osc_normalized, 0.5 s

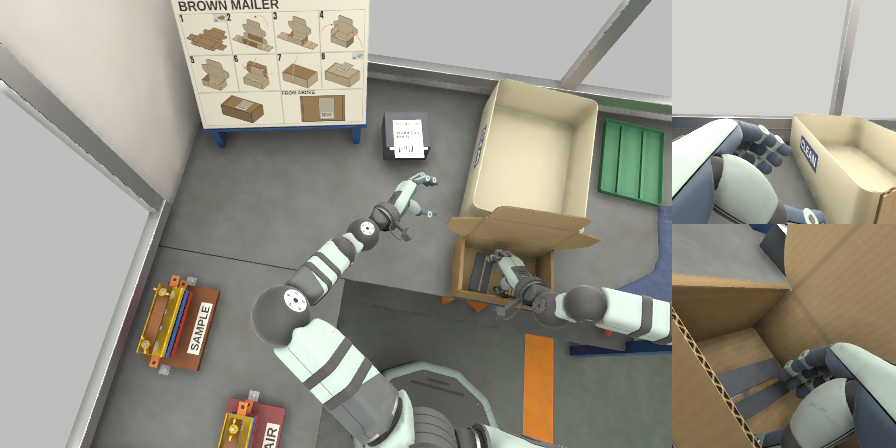R 462 51 850, 4 12 -99, 93 35 8, 56, tips 12 5 105, 17 73 105, 4 74 105, -11 74 102. L 566 250 977, 29 -83 -48, -95 -19 -25, 56, tips 12 -5 104, 18 -74 105, 3 -73 105, -10 -74 102. Base. Camera 162 370 1827, 32 9 -94, 25 -97 0

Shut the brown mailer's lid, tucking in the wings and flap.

[0.000, 0.000, 0.000, 0.000, 0.000, 0.000, -0.39, 0.000, 0.000, 0.000, 0.000, 0.000, 0.000, 0.000, 0.000, 0.000, 0.000, 0.000, 0.000, 0.057, -0.283, -0.012, -0.057, 0.038, -0.410, -0.39, 0.000, 0.000, 0.000, 0.000, 0.000, 0.000, 0.000, 0.000, 0.000, 0.000, 0.000, 0.000, 0.000, 0.000, 0.000]
